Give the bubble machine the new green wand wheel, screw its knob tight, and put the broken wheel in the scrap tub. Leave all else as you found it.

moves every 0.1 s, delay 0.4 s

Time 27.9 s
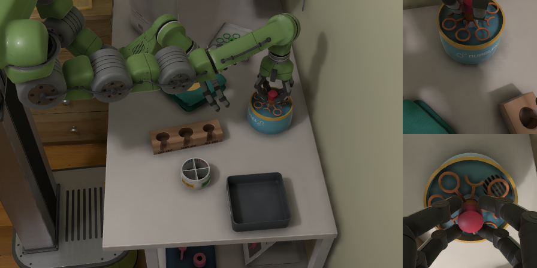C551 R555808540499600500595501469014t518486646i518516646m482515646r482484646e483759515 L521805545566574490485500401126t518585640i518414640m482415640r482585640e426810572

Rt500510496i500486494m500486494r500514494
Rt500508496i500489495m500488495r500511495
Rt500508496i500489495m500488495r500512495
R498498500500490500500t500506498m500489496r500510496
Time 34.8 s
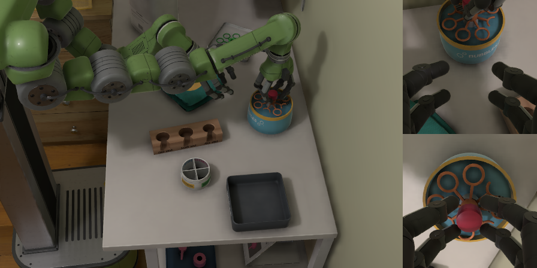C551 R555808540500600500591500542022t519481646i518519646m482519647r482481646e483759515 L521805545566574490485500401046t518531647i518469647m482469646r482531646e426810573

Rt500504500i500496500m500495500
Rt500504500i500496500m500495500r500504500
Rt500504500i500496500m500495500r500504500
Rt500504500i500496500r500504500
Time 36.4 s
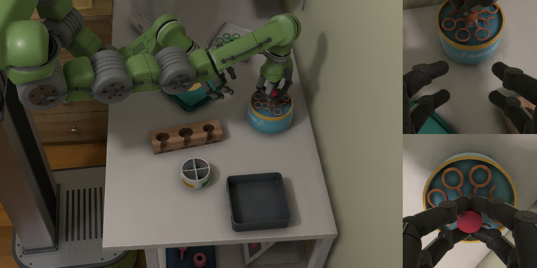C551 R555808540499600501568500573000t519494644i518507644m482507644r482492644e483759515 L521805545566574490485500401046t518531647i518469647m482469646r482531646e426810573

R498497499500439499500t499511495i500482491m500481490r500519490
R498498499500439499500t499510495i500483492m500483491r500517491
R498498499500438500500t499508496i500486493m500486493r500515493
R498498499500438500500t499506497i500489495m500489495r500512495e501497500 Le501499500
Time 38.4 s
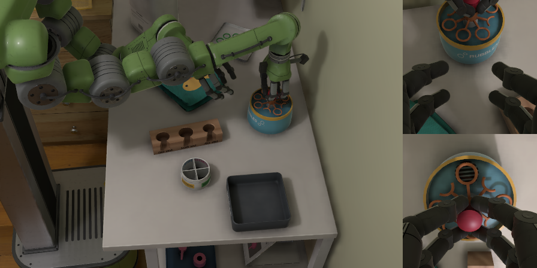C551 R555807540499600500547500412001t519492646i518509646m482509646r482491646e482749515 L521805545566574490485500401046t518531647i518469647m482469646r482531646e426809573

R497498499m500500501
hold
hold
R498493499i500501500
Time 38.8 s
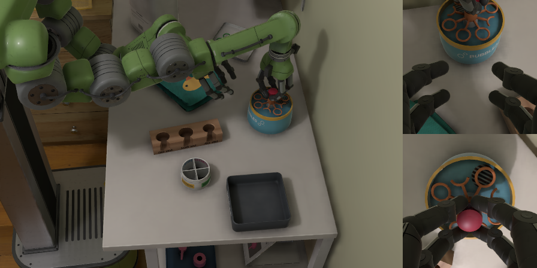C551 R555806540500600500574500432002t519491646i518509646m482509646r482490646e482748515 L521805545566574490485500401046t518531647i518469647m482469646r482531646e426809573

R497486498500501499500
R493479493498504496500
R487478485496507494500
R481485478493511490500
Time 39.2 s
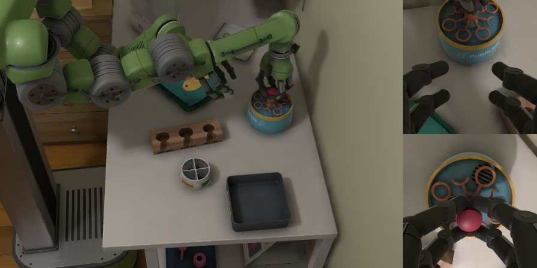C551 R555805540500600500573500432002t519491646i518509646m482509646r482490646e482747515 L521805545566574490485500401046t518531647i518469647m482469646r482531646e426809573

R478494472492514487500
R474501467492515485500e479520495 Le504503499
R471502462492516484500
R468503457493516483500
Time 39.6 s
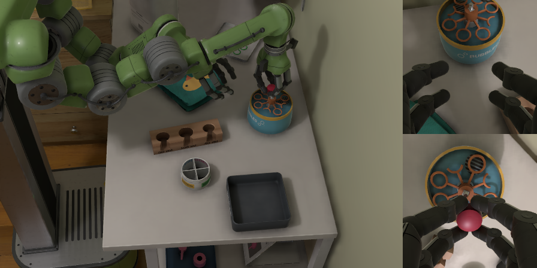C551 R552797534509599495566490426002t519491646i518509646m482509647r482490646e475751513 L521805545566574490485500401046t518531647i518469647m482469646r482531646e426809573

R467503454496515485500
R469502453498513489500 L502499500
R470504452499511491500 L508498499500501500500
R471504453499510492500 L520496497500502499500
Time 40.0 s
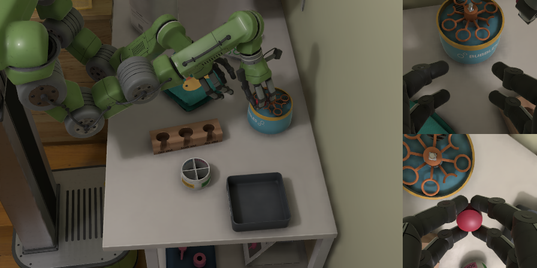C551 R541798518529594481544470415002t519491646i518509646m482509647r482490646e455766506 L521805545566574490485500401046t518531647i518469647m482469646r482531646e427810572

R471505453500509494500 L533493495499504498500
R471505452501508495500 L543492493499505497500
R471505452502507495500 L550490492499505497500
R470505452502507496500 L550490492499505497500
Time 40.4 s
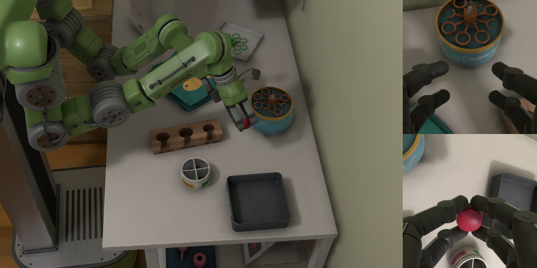C551 R529799499539589475524464410002t519491646i518509646m482509647r482490646e438777497 L525804544566574489483500401046t518531647i518469647m482469646r482531646e430809572

R470505452502507496500 L547489493499505496500
R470505452502506496500 L538491494499504496500
R471504453502506496500 L526493496499503497500
R471504454503506496500 L514496499
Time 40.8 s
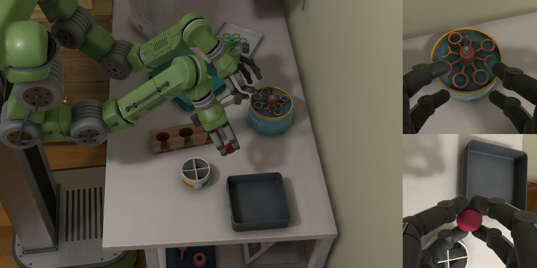C551 R518800479543586474512465407002t519491646i518509646m482509647r482490646e425786490 L545801541567572484476500403046t518531647i518469647m482469646r482531646e443801570

R472504455503507496500 L505498500
R500499502500500500500 L500499501500500500500
hold
R499498500
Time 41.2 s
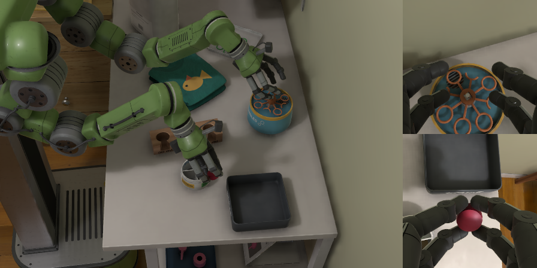C551 R509802463546585474504468405002t519491646i518509646m482509647r482490646e415790487 L556798539569570480472500404046t518531647i518469647m482469646r482531646e450795570

hold
hold
L499505501t500495500i500505500m500504500r500496500
L501511501500500499500m500505500r500495500
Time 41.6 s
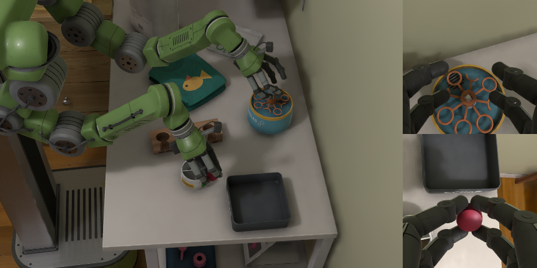C551 R509802463546585474504468405002t519491646i518509646m482509647r482490646e415790487 L556798539568570480472500404046t518531647i518469647m482469646r482531646e451795569

L501519501t500495500i500505500
L501523501499500499500t500495500i500505500m500505500r500495500
L500521501t500495500i500505500m500505500r500495500
L500514501t500495500i500505500
L499507501t500495500i500505500m500505500r500495500
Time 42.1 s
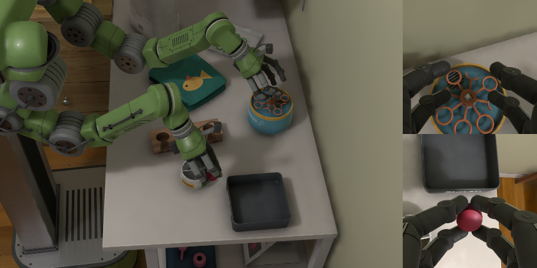C551 R509802463546585474504468405002t519491646i518509646m482509647r482490646e415790487 L557801539569570480472500404038t518527647i518473647m482472646r482528646e449797570

Lt500495500i500505500m500504500r500495500
Lt500495500i500505500m500504500
Lt500495500i500505500m500505500r500495500
Lt500495500i500505500r500495500
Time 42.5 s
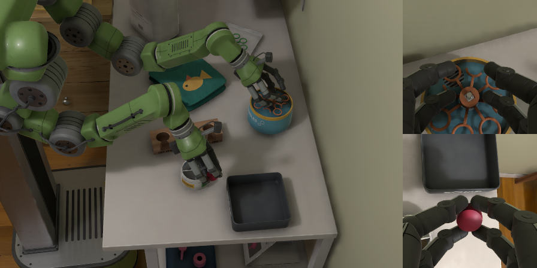C551 R509802463546585474504468405002t519491646i518509646m482509647r482490646e415790487 L557809539569569480472500404028t518522647i518478647m482477646r482523646e447799571

Lt500495500i500505500m500505500r500501500
Lt500495500i500505500m500500499r500501500
Lt500495500i500505500m500500499
Lt500495500i500505500m500499500
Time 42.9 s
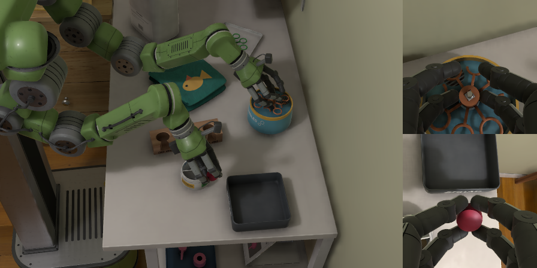C551 R509802463546585474504468405002t519491646i518509646m482509647r482490646e415790487 L557809539569569480472500404015t518515647i518484647m482481647r482519647e447800571

Lt500495500i500505500
Li500505500
Lt500498499i500503498m500503499r500495498
R499499500 L499499500t500495497i500508495m500509497r500489496
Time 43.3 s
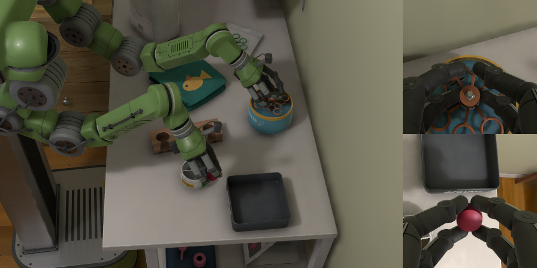C551 R509802463546585474504468405002t519491646i518509646m482509647r482490646e415790487 L557809539569569480472500404003t518509647i518489647m482481646r482520647e447800571

R499500495501500499500 L499493500t500498498i500504497m500505498r500494498
R499501488503500497500e503508497 L499486500m500504499e502496499
R499502475508499495500e507514493 L499476501e503495499
R499504465511499494500 L498471499
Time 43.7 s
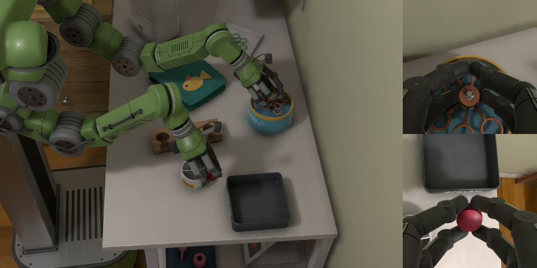C551 R509802463546585474504468405002t519491646i518509646m482509647r482490646e415790487 L557809539569569480472500404000t518506647i518492647m482481646r482518646e447800571

R499504459512499494500 L497467492501502500500
R499504460512499494500 L495469482502503501500
R499503470509500495500 L491478468503505502500
R499502481506500497500 L488489456504507502500
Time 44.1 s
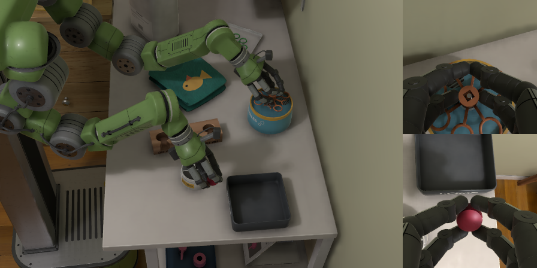C551 R509802458549584478504473404002t519491646i518509646m482509647r482490646e416793486 L557805539569569480472500404000t518506646i518493646m482481646r482517646e448798570

R499500492 L487499450503507501500
R499499498500500499500 L487505449501506500500
L488509449500505500500
R498499502 L489511450499505500500
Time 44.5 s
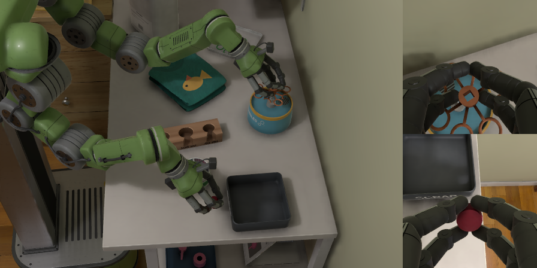C551 R509804442556582493503489401002t519491646i518509646m482509647r482490646e419795480 L555793531568571479468502405000t518506646i518493646m482481646r482517646e452792566

L490512450499504500500
L490514449498504499500
L490513449498504499500
L489514450498504499500
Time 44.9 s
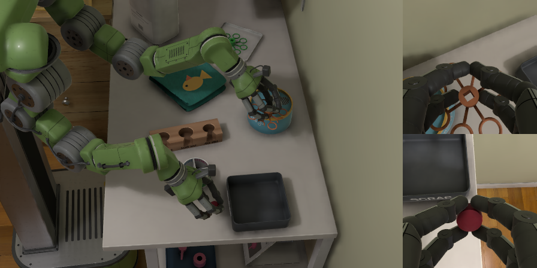C551 R510804440557582495503491400002t519491646i518509646m482509647r482490646e420796479 L550796507564572475459504409000t518506646i518493646m482481646r482517646e450788554

L489513451498504499500
R499499501 L490514451498504499500
L491512454498503499500
L491511459498503499500
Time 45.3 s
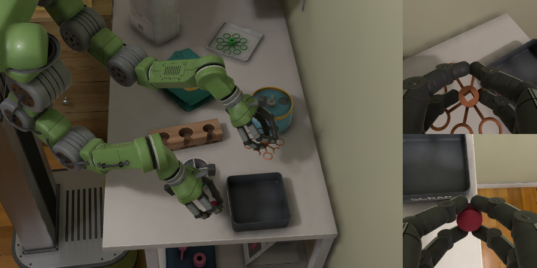C551 R509805440557582494503491400002t519491646i518509646m482509647r482490646e419796479 L547801488563571470455503411000t518506646i518493646m482481646r482517646e449786547

L493508470498502500500
L496504482498502500500
L498501493
hold
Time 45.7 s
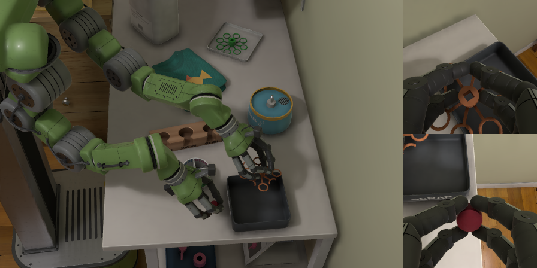C551 R509804440557582494503491400002t519491646i518509646m482509647r482490646e419796479 L544807467562570466451502413000t518506646i518493646m482481646r482517646e448781538

hold
hold
hold
hold
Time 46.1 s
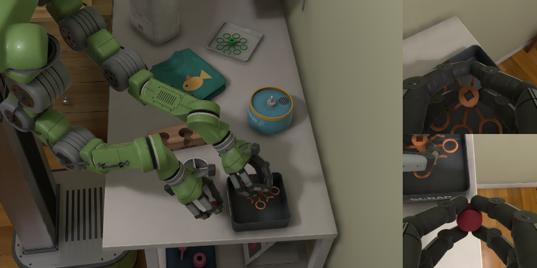C551 R509805440557582494503491400002t519491646i518509646m482509647r482490646e419796479 L542810458561570463448500414000t518506646i518493646m482481646r482517646e448777534

R499499501
R500499502 L499498502
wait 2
Re504505497 L498499501e501497499
hold
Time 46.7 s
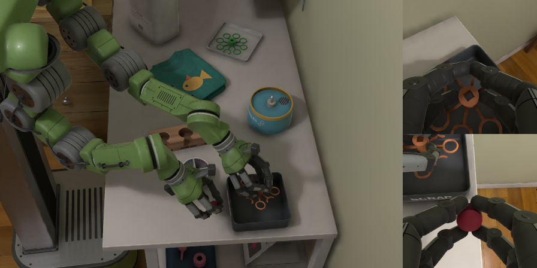C551 R510805440557582494503491400002t519491646i518509646m482509647r482490646e420796479 L542810458562570463448500414000t518506646i518493646m482481646r482517646e448777534

hold
hold
Re498495501 L500503501e500492500
L500509500
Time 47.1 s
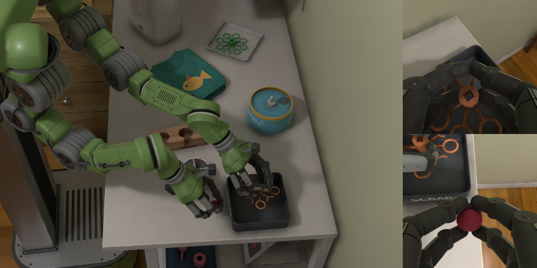C551 R510805440557582494503491400002t519491646i518509646m482509647r482490646e420797478 L542809458562570463448500414000t518506646i518493646m482481646r482517646e448776534

L501520499
L501530499500499500500
L502530499
L500528500
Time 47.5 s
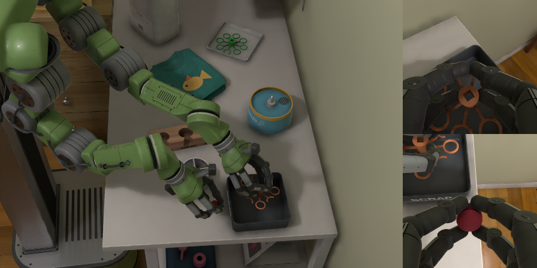C551 R510805440557582494503491400002t519491646i518509646m482509647r482490646e420796479 L542810458561570463448500414000t518506646i518493646m482481646r482517646e448776534

L498522502
L498513502
L498506502
hold
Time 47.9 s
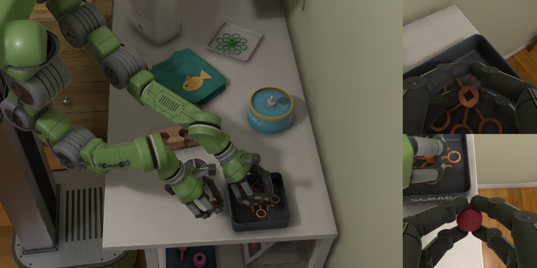C551 R510805440557582494503491400002t519491646i518509646m482509647r482490646e420796479 L543821457562570464449500414000t518506646i518493646m482481646r482517646e448774533

hold
R499499501
hold
hold
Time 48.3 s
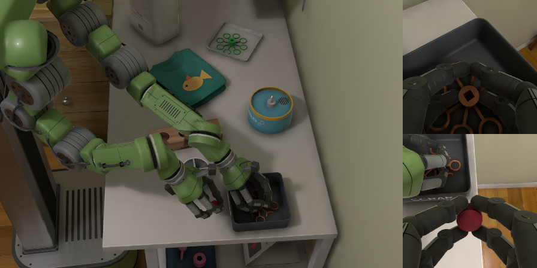C551 R510804440557582494503491400002t519491646i518509646m482509647r482490646e420796479 L543827457562569463449500414000t518506646i518493646m482481646r482518646e449773533

hold
hold
hold
hold
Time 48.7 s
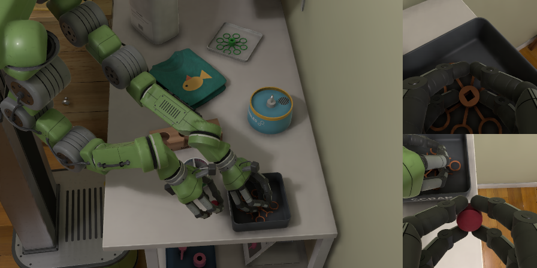C551 R510804441557582494503491400002t519491646i518509646m482509647r482490646e420796479 L543828457562569464449500414000t518506646i518493646m482481646r482518646e449773533

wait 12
Lt500500499i500501499m500503499r500497499
Lt500510501i500491501m500497500r500503500
L499499501t500521501i500480501m500490500r500510500
Lt500523501i500477501m500488500r500512500
Lm500487501r500511500
Lm500490501r500506500
Li500497500m500492501
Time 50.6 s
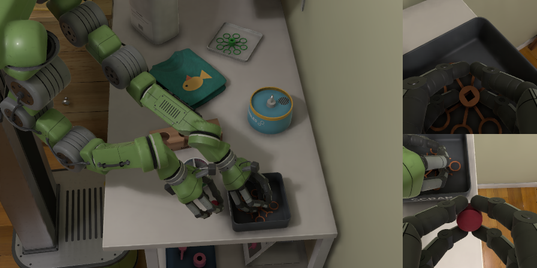C551 R510804441557582494503491400002t519491646i518509646m482509647r482490646e420796479 L543828457562570464449500414006t518511646i518489646m482481646r482519646e449773533

hold
hold
L498498501
L498495501m500499500
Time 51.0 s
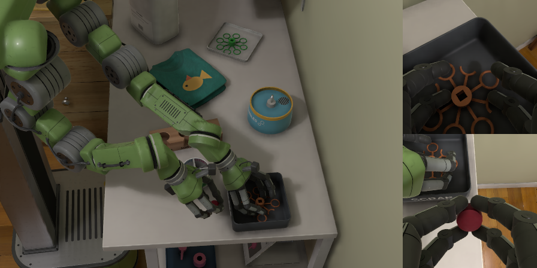C551 R510804441557582494503491400002t519491646i518509646m482509647r482490646e420796479 L543828457562570464449500414045t518531647i518469647m482469646r482530646e449773533

L499490501
L499479501m500503500
L499467502m500504500
L497461508500499500500
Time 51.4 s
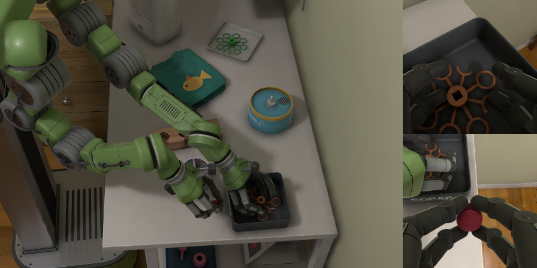C551 R510804441557582494503491400002t519491646i518509646m482509647r482490646e420796479 L543828457562570464449500414046t518531647i518469647m482465647r482531646e449773533

L496463520501496502500
L494473534502493504500
L493485546502490505500
L491495552502488506500
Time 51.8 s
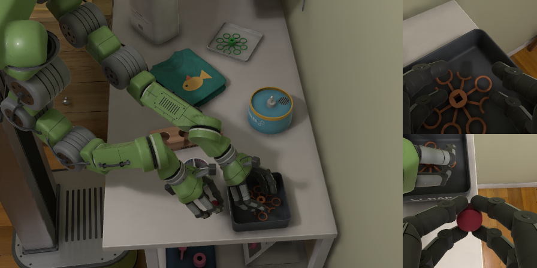C551 R510805440557582495503491400002t519491646i518509646m482509647r482490646e420796479 L543818457562569463449500414046t518531647i518469647m482468647r482531646e448775534

L491498554502487506500
L492498555503486506500
L492498555503486505500
L492498555503486505500
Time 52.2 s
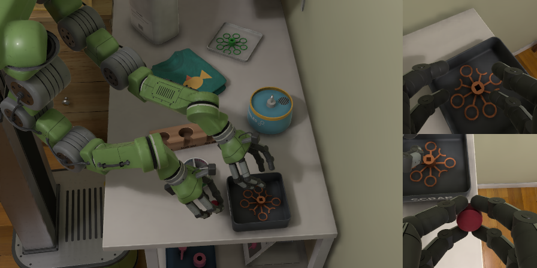C551 R510804441557582495503491400002t519491646i518509646m482509647r482490646e420796479 L541809472562573471459499409046t518531647i518469647m482469647r482531646e445783541

L492499555503486504500
L492498555503486503500
L491499555504486503500e496510515
L492498555504486503500e497509515
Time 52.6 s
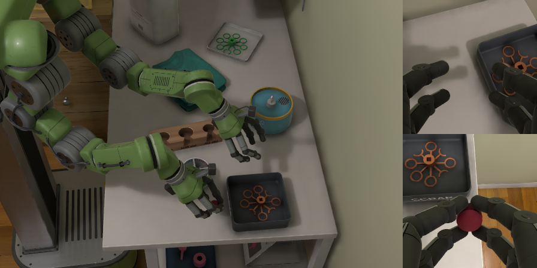C551 R510804441557582495503491400002t519491646i518509646m482509647r482490646e420796479 L537808495560578485476499403046t518531647i518469647m482469647r482531646e443789549

L492498555503486502500e497508515
L492498555503485502500e497507516
L492499555504485502500
L493500555504485501500
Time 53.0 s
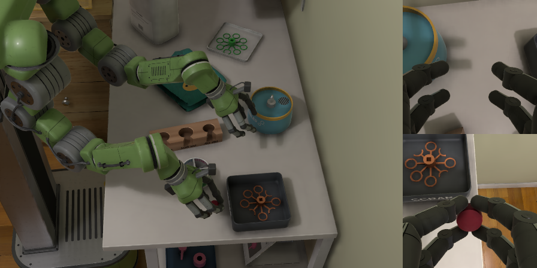C551 R510805441557582495503491400002t519491646i518509646m482509647r482490646e420796479 L534808517558581499495502400046t518531647i518469647m482469647r482531646e440794556

L494501555503484500500
L495502555503483500500
L496503555503482500500
L496504555503482499500
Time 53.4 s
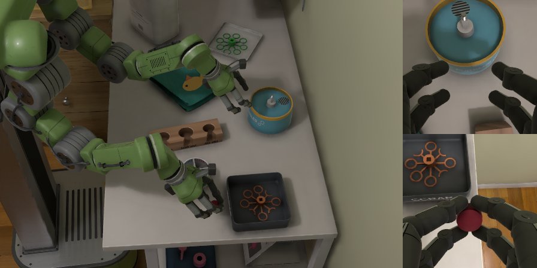C551 R510804441557582495503491400002t519491646i518509646m482509647r482490646e420796479 L531807537555582511513505401046t518531647i518469647m482469647r482531646e439796561

L497504555503481498500
L498505555503481497500
L499506555503480496500
L499507554503480495500
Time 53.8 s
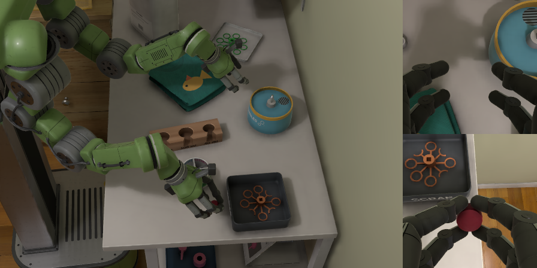C551 R510804441557582495503491400002t519491646i518509646m482509647r482490646e420796479 L529808560551582527535508407046t518531647i518469647m482469647r482531646e437799568

L500507554504480494500
L500508554504480493500
L500508554504480493500
L500508551504482492500
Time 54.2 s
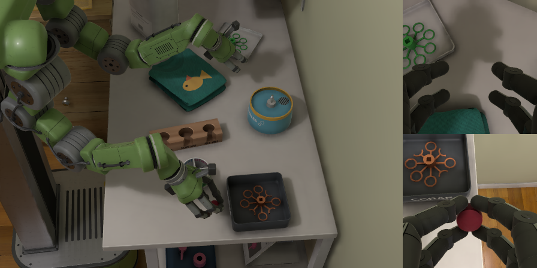C551 R510804441557582495503491400002t519491646i518509646m482509647r482490646e420796479 L528810586544578545562509422046t518531647i518469647m482469647r482531646e437801576

L500507547504483492500
L500506538504487493500
L500503527503491495500
L499501515502495497500
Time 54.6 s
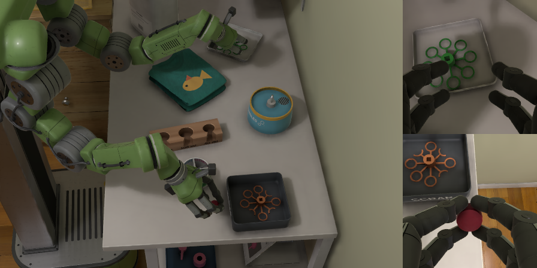C551 R510804441557582494503491400002t519491646i518509646m482509647r482490646e420796479 L528814609536572560582506444046t518531647i518469647m482469647r482531646e437804581

hold
hold
hold
hold
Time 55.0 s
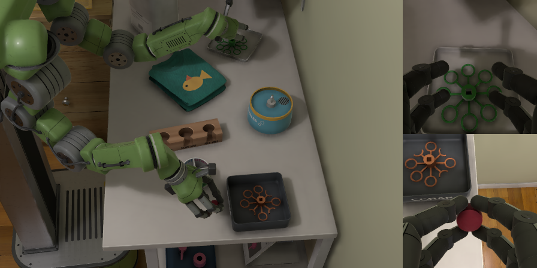C551 R510804441557582494503491400002t519491646i518509646m482509647r482490646e420796479 L529816623531566569591500459046t518531647i518469647m482469647r482531646e438804584

hold
L500500499
hold
hold
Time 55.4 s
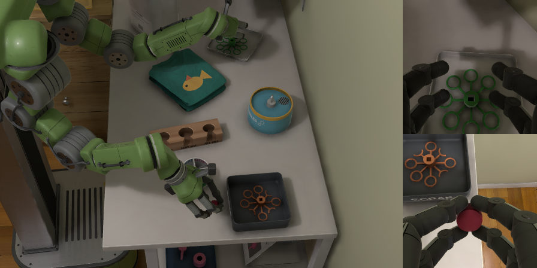C551 R510804441557582494503491400002t519491646i518509646m482509647r482490646e420796479 L528816624531565569591500459046t518531647i518469647m482469647r482531646e438805584

hold
L500505502t500495500i500505500m500505500r500495500
L501512503499500500500
L501520504t500495500i500505500m500505500
L501525504t500495500i500505500m500505500r500495500
L501523503t500495500i500505500m500505500r500496500
